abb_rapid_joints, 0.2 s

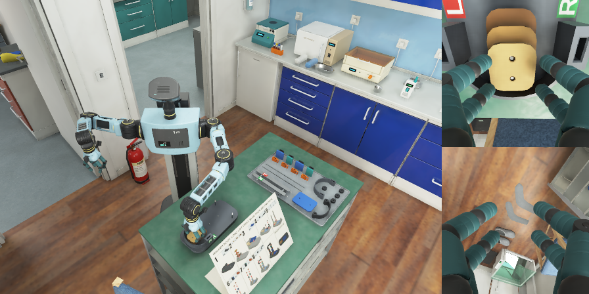R joints 99 115 -74 138 -75 108 130, 252 -401 174, 0 0 -100, 26 97 0, 37, tips 19 -26 131, 19 27 131, -19 27 131, -19 -27 131. L joints 93 18 -96 54 -85 88 82, 603 146 76, -1 2 -100, 69 72 1, 49, tips 19 33 131, 19 -32 131, -19 -32 131, -19 32 131. Torso joints 691. Base. Camera 1354 271 1314, -74 0 -67, 1 100 -1
T_ROB_R: MoveAbsJ [98.7,115.1,-74.3,138.1,-74.5,108.3,130.1], vmax, fine, tool0;
T_ROB_R: g_MoveTo 37.0;
T_ROB_R: Set_thumb [18.6,-26.5,130.7];
T_ROB_R: Set_index [18.6,26.7,131.4];
T_ROB_R: Set_middle [-18.6,26.7,131.4];
T_ROB_R: Set_ring [-18.6,-26.8,131.4];
T_ROB_L: MoveAbsJ [92.8,18.3,-96.3,53.9,-85.3,88.1,81.6], vmax, fine, tool0;
T_ROB_L: g_MoveTo 48.7;
T_ROB_L: Set_thumb [18.7,32.7,131.1];
T_ROB_L: Set_index [18.6,-32.2,130.8];
T_ROB_L: Set_middle [-18.6,-32.0,130.8];
T_ROB_L: Set_ring [-18.6,32.0,130.6];
Set_torso [690.9];
Set_base [0.0,0.0,0.0];

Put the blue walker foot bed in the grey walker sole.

T_ROB_R: MoveAbsJ [98.7,115.2,-74.3,138.1,-74.5,108.3,130.0], vmax, fine, tool0;
T_ROB_R: g_MoveTo 37.4;
T_ROB_R: Set_thumb [18.6,-27.4,131.2];
T_ROB_R: Set_ring [-18.6,-26.7,131.4];
T_ROB_L: MoveAbsJ [96.6,18.2,-94.9,53.5,-84.0,92.4,81.4], vmax, fine, tool0;
T_ROB_L: g_MoveTo 49.2;
T_ROB_L: Set_thumb [18.7,32.4,130.6];
T_ROB_L: Set_index [18.6,-32.0,130.9];
T_ROB_L: Set_middle [-18.6,-31.6,130.8];
T_ROB_L: Set_ring [-18.6,32.9,130.7];
Set_base [0.3,0.0,0.0];
